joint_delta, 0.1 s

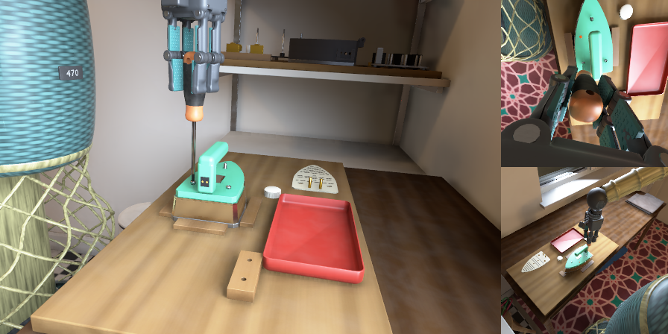R joints 141 38 50 128 -60 -66 -8, 547 -114 239, 0 0 -100, 97 -23 0, 31. Torso joints 549. Camera 798 -593 280, -29 90 -31, 94 32 5

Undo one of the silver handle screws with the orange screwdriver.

R460521544499477469245495
